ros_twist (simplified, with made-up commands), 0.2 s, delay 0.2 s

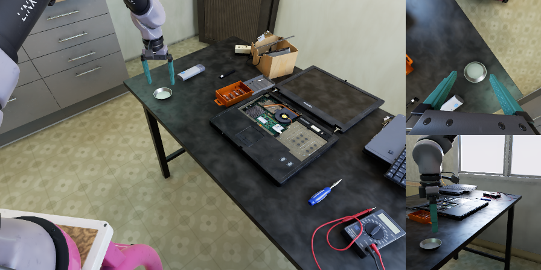R 945 -88 86, -1 0 -100, -1 100 0, 80. Camera 197 -368 618, 67 11 -74, 13 -99 -3

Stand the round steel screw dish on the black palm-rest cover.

twist: {linear: {x: 0.005, y: 0.003, z: -0.023}, angular: {x: 0.00, y: 0.00, z: 0.00}}
gripper: {position: 0.080}
